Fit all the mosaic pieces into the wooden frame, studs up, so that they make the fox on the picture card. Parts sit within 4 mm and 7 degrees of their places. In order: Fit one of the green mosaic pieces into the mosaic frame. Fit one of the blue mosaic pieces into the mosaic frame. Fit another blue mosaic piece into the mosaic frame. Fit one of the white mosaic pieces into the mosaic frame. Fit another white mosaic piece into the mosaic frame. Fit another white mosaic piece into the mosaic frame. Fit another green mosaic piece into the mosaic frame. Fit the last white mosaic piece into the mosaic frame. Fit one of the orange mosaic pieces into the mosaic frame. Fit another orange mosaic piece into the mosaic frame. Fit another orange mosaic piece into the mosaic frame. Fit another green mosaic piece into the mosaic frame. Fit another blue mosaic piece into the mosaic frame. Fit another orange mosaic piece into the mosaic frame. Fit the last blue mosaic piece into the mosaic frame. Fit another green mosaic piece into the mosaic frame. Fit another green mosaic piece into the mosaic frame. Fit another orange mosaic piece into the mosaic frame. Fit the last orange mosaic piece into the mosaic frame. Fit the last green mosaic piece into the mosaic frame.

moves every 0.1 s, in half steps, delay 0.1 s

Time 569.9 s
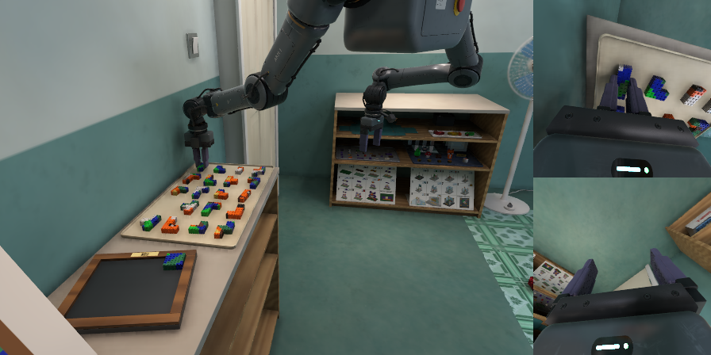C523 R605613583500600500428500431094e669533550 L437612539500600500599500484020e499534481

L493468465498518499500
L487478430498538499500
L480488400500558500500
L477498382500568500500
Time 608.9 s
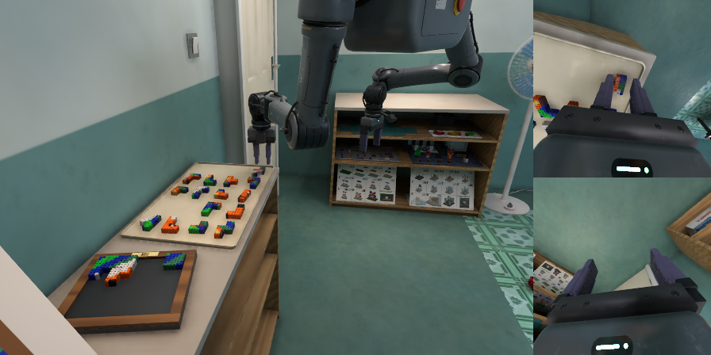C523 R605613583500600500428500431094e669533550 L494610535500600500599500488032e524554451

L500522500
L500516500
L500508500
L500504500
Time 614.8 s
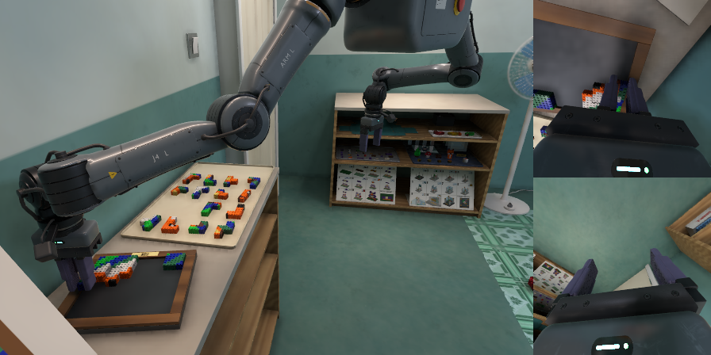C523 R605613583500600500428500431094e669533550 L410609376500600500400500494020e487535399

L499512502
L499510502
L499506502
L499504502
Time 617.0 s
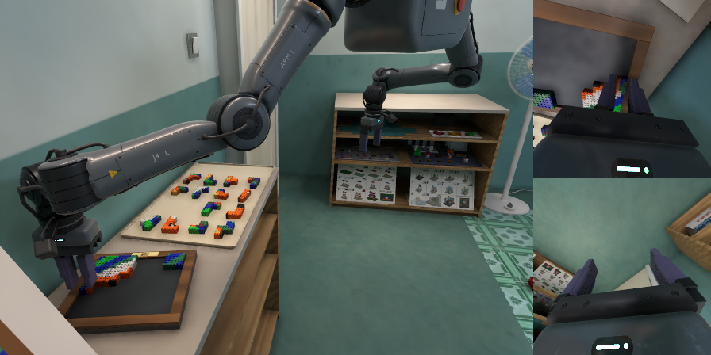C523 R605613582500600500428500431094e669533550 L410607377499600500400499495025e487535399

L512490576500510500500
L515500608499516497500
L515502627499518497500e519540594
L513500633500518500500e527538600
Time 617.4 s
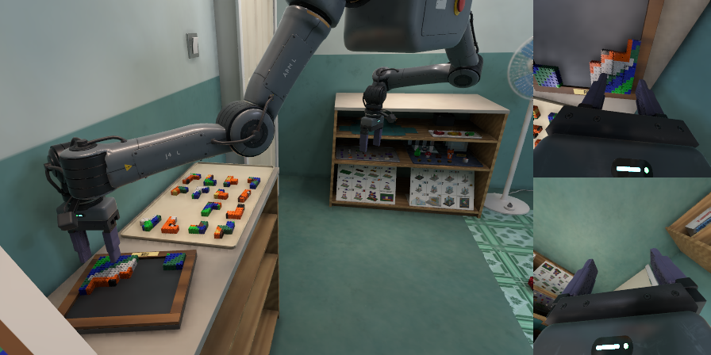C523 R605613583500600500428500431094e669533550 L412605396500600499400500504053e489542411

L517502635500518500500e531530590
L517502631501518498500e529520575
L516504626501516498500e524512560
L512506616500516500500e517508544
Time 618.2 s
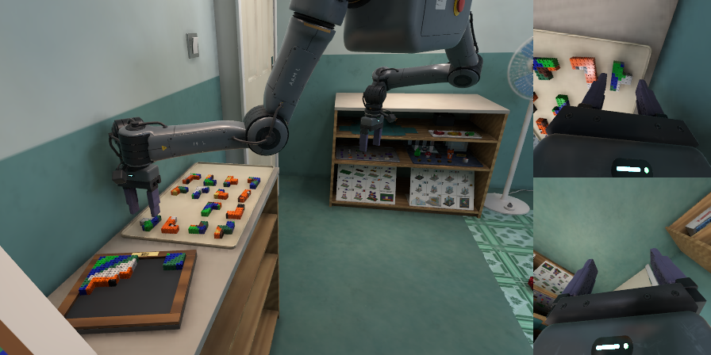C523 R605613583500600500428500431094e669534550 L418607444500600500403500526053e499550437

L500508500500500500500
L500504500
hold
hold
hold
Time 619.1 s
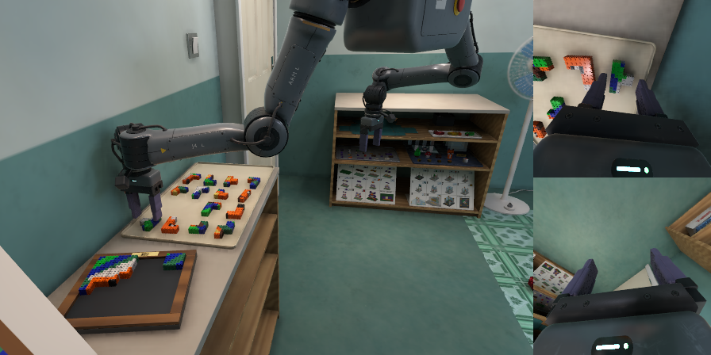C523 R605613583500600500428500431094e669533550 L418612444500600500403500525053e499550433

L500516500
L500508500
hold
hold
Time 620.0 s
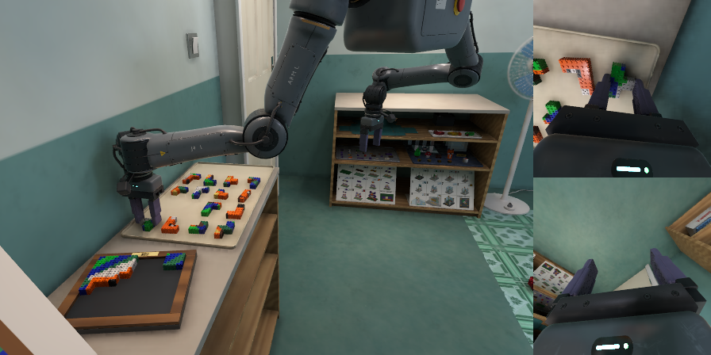C523 R605613583500600500428500431094e669533550 L418615444500600500403500525041e499550430

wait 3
L500482500
L498464499500498500500
L498460496500490500500
L496466488500478500500
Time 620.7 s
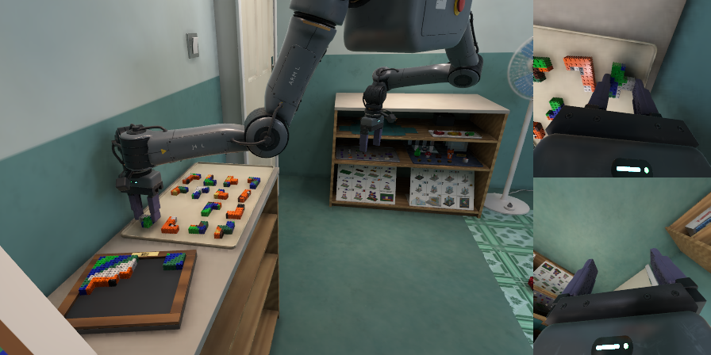C523 R605613583500600500428500431094e669533550 L418611444500600500403500524041e499550433

L496478472498454499500
L495488459498432499500
L496496453500422500500
L499500452500420500500
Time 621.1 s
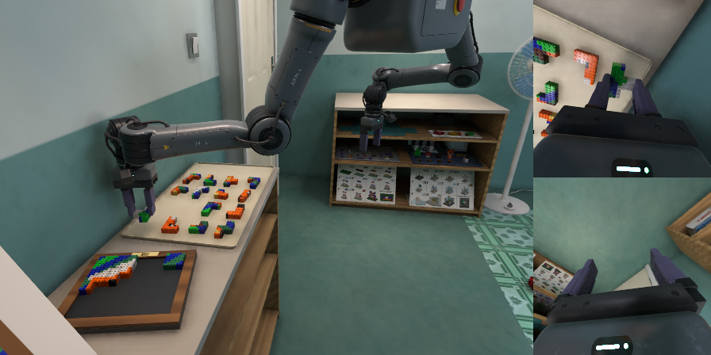C523 R605613583500600500428500431094e669533550 L417605439500600500400500490041e500550437

L503500450500418500500
L509500449499418502500
L514500447499418502500
L517500447500418500500
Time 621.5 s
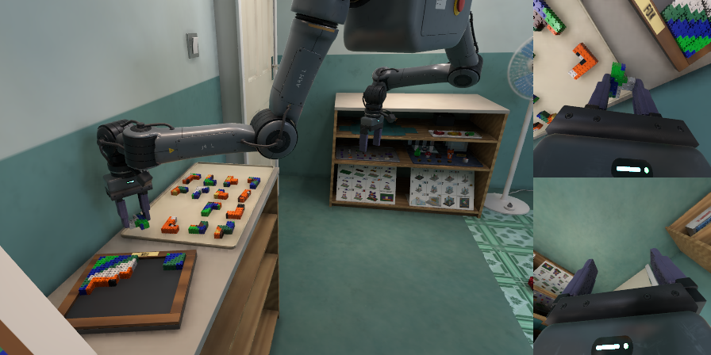C523 R605613583500600500428500431094e669533550 L418605427500600500426500433041e504552434

L521500447500420500500
L525500445498424499500
L532502445498436499500
L535500444500452500500
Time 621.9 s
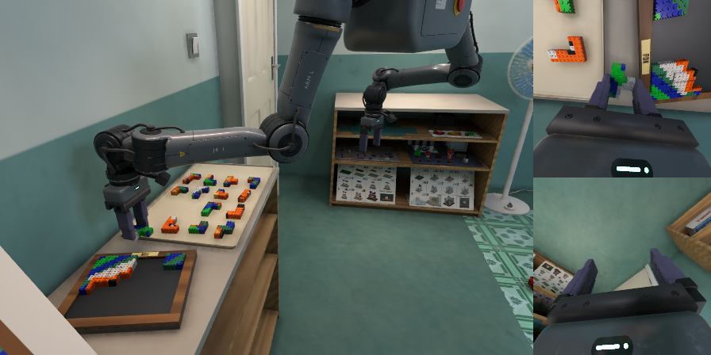C523 R605613583500600500428500431094e669533550 L423605415500600500480500402041e510554432

L538500443500470500500
L538502446500488500500
L535500456
L526500469
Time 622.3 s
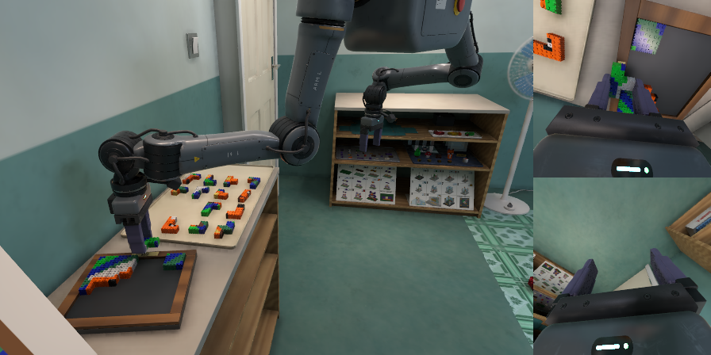C523 R605613583500600500428500431094e669533550 L431605403500600500505500400041e515555432

L515502483498500499500
L505500492
hold
hold
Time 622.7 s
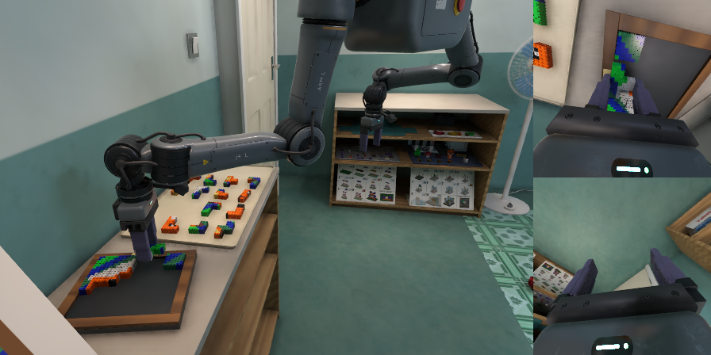C523 R605613583500600500428500431094e669533550 L435605398500600500505500400041e517555432

hold
L500508500
L498514499
L499516497
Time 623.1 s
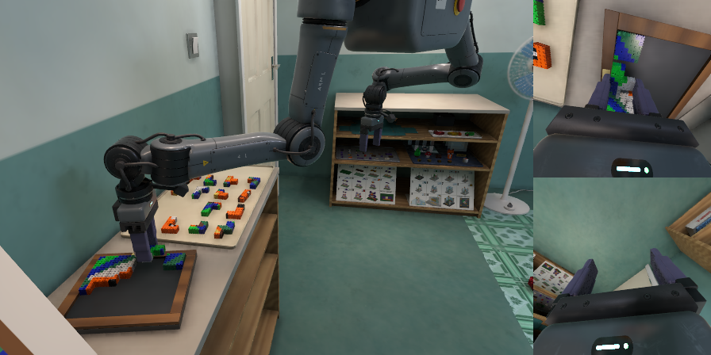C523 R605613583500600500428500431094e669533550 L435607398500600500505500400041e517555431

L501516498
L500514500
L499514502
L501512503
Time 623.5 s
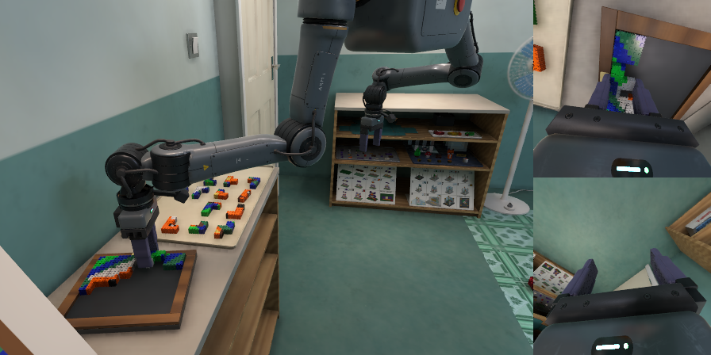C523 R605613583500600500428500431094e669533550 L435610398500600500505500400041e518555430

L501510503
L501508503
hold
L500502500
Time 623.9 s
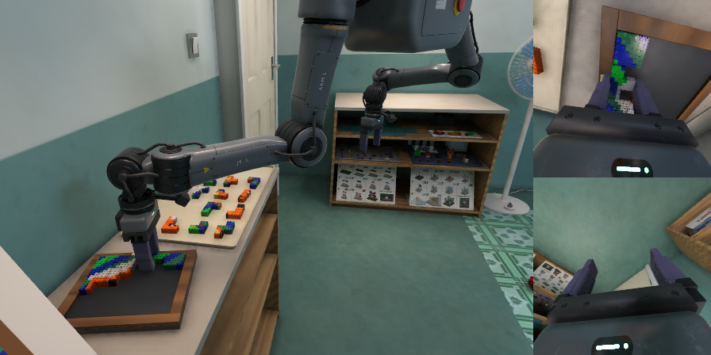C523 R605613583500600500428500431094e669533550 L435612398500600500505500400041e518555429

hold
L500500500
hold
L500500500500500500510
L500500500500500500505
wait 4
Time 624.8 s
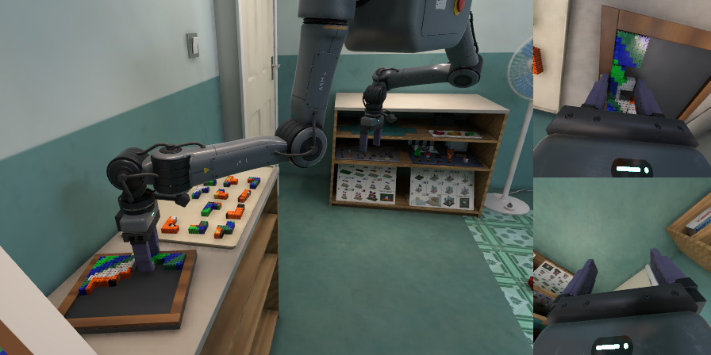C523 R605613583500600500428500431094e669533550 L435612398500600500505500400047e518555429

hold
hold
L500482500
L501466503500500500528
L499466516
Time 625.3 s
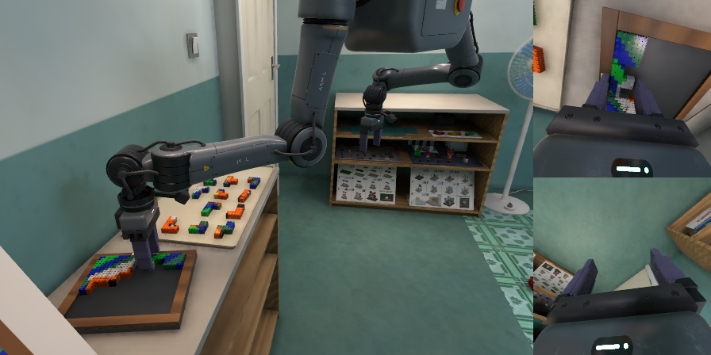C523 R605613583500600500428500431094e669533550 L435609398500600500505500400046e518555430

L501476536
L506490570500504500500
L508498600
L509500617501504498500
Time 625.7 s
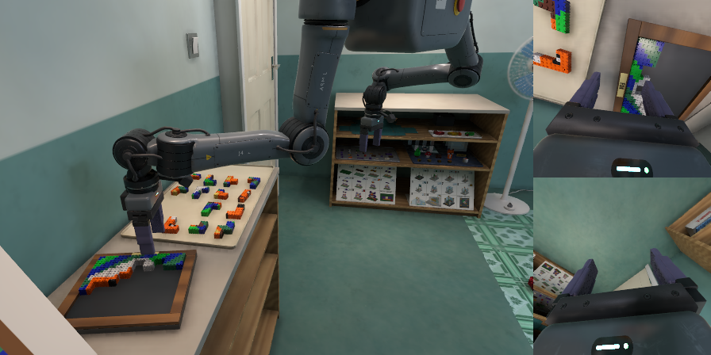C523 R605613582500600500428500431094e669533550 L435605410500600500503500400074e520556434

L508500623501506498500e521502523
L506502622502506501500e519500519
L507500620502504501500e513500513
L510500624500504500500
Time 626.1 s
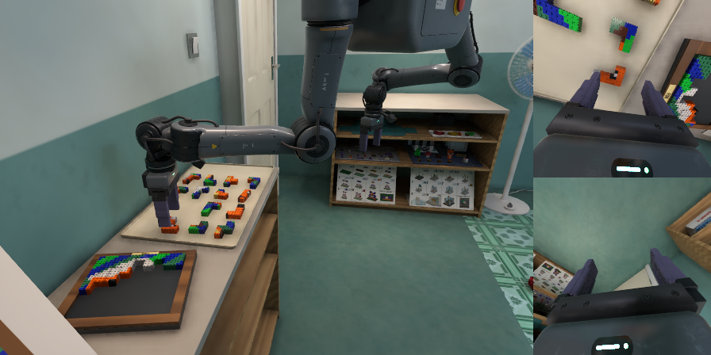C523 R605613583500600500428500431094e669533550 L437605437500600500499500400074e526556438

L509500626500506500500
L508500623
L506502622503504499500
L507502617503506499500
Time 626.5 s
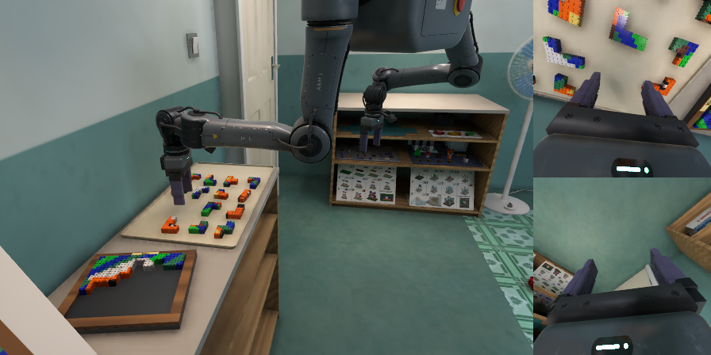C523 R605613583500600500428500431094e669533550 L440605465500600499496499400074e526556439

L506504607
L506508581500504500500
L504512554
L502512527
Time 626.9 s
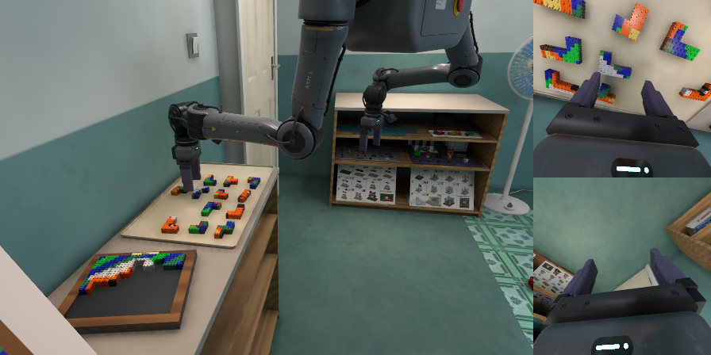C523 R605613583500600500428500431094e669533550 L441607486500600499492499400074e520555442

L501510510
L501508503
L500504500
hold
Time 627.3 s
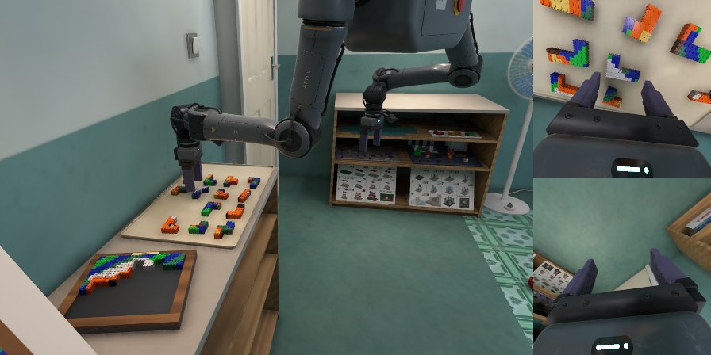C523 R605613583500600500428500431094e669533550 L441609489500600500493500400074e518555443

hold
L500510500500502500500
L501520503
L501524503
L500522500502502501500
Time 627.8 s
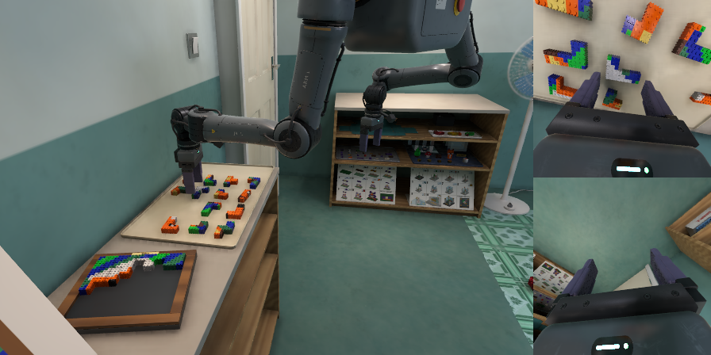C523 R605613583500600500428500431094e669533550 L441611489500600500492500400074e518555443

L498516499
L500508500500500500500
L500502500
hold
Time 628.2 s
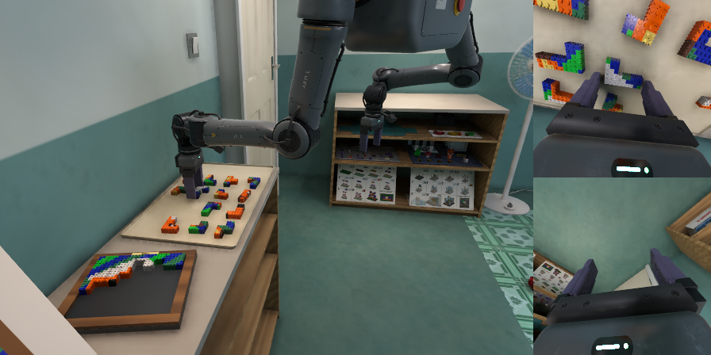C523 R605613583500600500428500431094e669533550 L441615489500600500491500400074e518555442

L500500500500500500477
L500500500
hold
hold
hold
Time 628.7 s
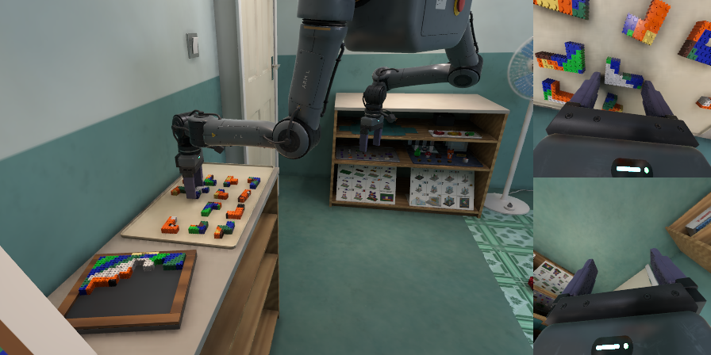C523 R605613583500600500428500431094e669533550 L441615489500600500491500400073e518555442

hold
hold
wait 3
L500480500
L499460497500498500500
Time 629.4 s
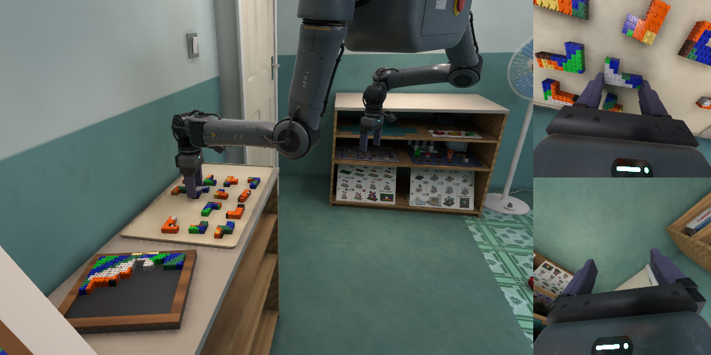C523 R605613583500600500428500431094e669533550 L441615489500600500491500400062e518555442

L501456484500492500500
L503462462500484500500
L504472425500466500500
L506480393498446499500
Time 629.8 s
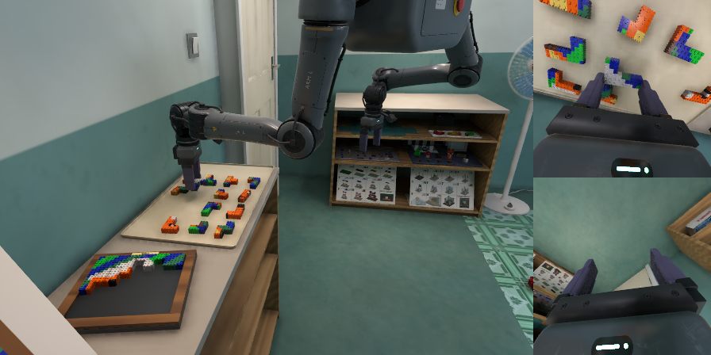C523 R605613583500600500428500431094e669533550 L441606485500600500497500400062e521555442

L507486375498438499500
L506492369500436500500
L506496367500436500500
L506500367498436499500e525500490
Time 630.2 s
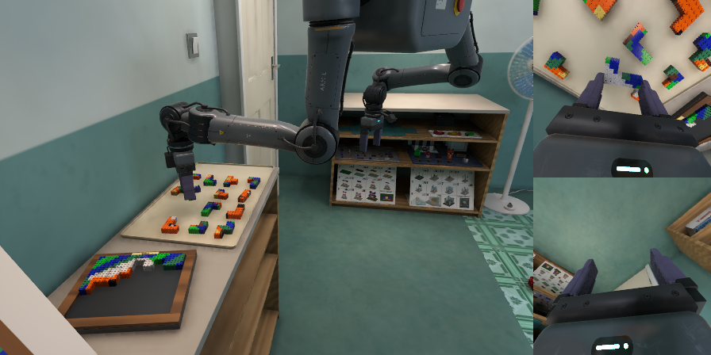C523 R605613583500600500428500431094e669533550 L442602458500600501541501409062e530557437

L506500367498436499500
L506502369500436500500
L506504367497436501500
L506506367497436501500
